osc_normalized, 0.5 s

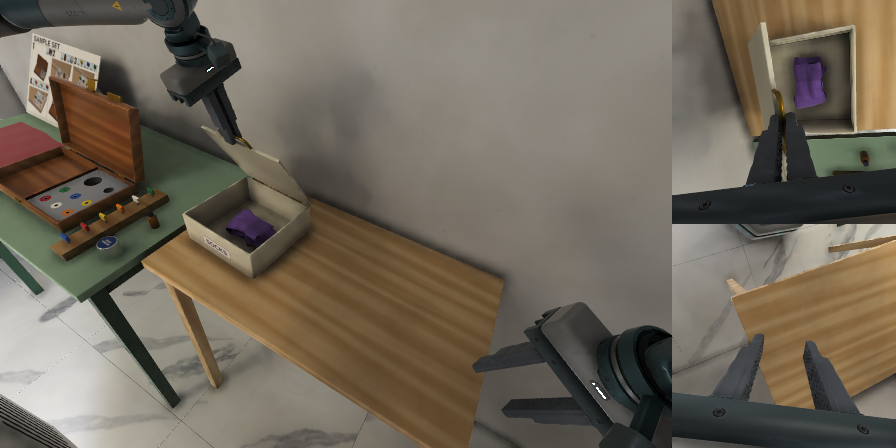R 475 -300 982, 14 32 -94, 33 88 35, 49. L 591 321 1081, 29 1 -96, -96 -2 -29, 6. Base. Camera 193 -191 1405, 64 38 -67, 57 -82 8

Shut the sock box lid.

[0.000, 0.002, 0.001, 0.000, 0.000, 0.000, 0.23, -0.443, -0.010, -0.517, 0.001, 0.173, -0.006, 1.00, 0.000, 0.000, 0.000]
